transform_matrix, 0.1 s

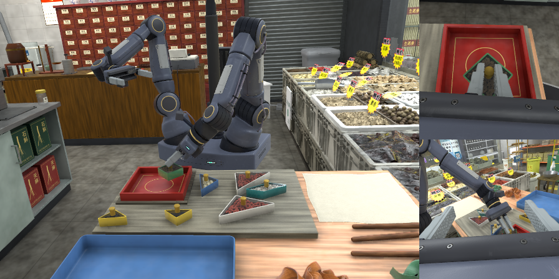R 340 -141 365, 31 95 -7, 95 -31 -7, 110. L 455 43 115, 17 -72 -67, -97 -24 0, 14. Camera 1281 583 538, -85 -40 -34, -41 91 -5
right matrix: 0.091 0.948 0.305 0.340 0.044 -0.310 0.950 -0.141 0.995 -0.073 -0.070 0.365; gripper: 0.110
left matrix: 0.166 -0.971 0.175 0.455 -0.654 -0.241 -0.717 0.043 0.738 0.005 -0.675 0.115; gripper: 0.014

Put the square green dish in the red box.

right matrix: 0.090 0.948 0.305 0.340 0.045 -0.310 0.950 -0.141 0.995 -0.072 -0.070 0.365
left matrix: 0.161 -0.971 0.180 0.456 -0.657 -0.241 -0.715 0.044 0.737 -0.003 -0.676 0.113; gripper: 0.000
